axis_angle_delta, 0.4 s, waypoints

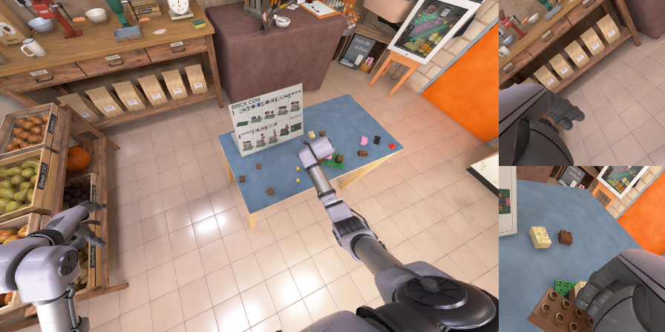R 502 -522 104, 0 0 -100, 38 -92 0, 25, tips 15 26 124, 22 67 126, 5 67 125, -12 42 56, -28 39 52. L 471 365 308, 0 0 -100, -100 0 0, 96, tips 15 12 123, 26 -105 124, 5 -106 125, -16 -106 122, -40 -102 103. Base. Head -23 62. Camera 219 -25 842, 43 -18 -88, -39 -92 0

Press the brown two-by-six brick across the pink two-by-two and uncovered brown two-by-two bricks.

right position: -1.5 -9.1 3.6; rotation: -0.01 -0.02 1.00 18.0; gripper: 1.1; thumb: 0.4 3.2 -1.3; index: -0.1 -1.8 -0.5; middle: 0.0 -1.6 -0.6; ring: 0.0 0.1 -0.1; little: 0.0 0.0 0.0
left position: 0.0 0.0 0.0; rotation: 0.87 0.47 0.17 0.1
base: 0.0 0.0 0.0
head: 0.2 0.0
